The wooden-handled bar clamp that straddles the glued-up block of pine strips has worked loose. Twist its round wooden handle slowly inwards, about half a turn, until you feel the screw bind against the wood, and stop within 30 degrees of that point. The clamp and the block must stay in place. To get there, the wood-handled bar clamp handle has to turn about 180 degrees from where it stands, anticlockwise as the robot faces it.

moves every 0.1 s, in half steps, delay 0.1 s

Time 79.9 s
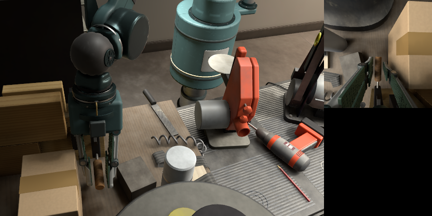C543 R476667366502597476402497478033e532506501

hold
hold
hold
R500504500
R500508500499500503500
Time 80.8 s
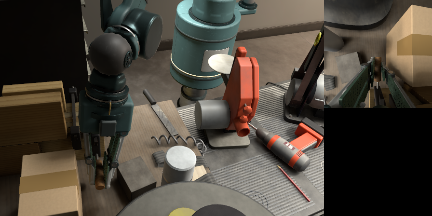C543 R477667366487595472404481479020e536504503

R503508501494500531500
R500508500494502531500
R500508500494502531500
R500508500494500531500
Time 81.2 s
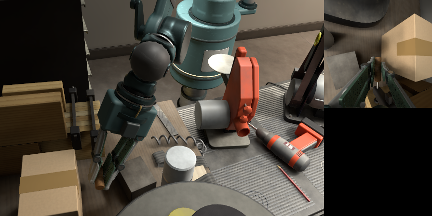C543 R477667366462586466413454481020e544502503

R500508500494500531500
R500508500494502531500
R500508500494502531500
R500508500495502528500
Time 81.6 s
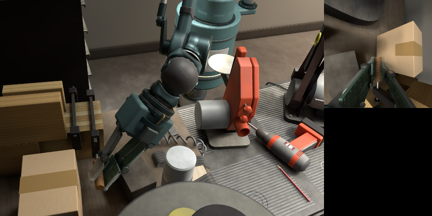C543 R477668366441571461429432484020e549504499

R500508500497502523500
R500508500498502516500
R500508500499502507500
hold
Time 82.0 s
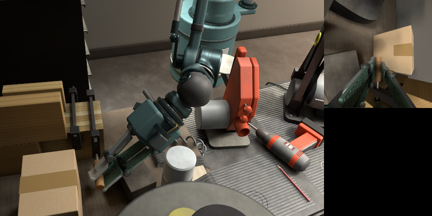C543 R478668366429558459442420487020e552508492

hold
R500502500502502499514
R500498500
hold
hold
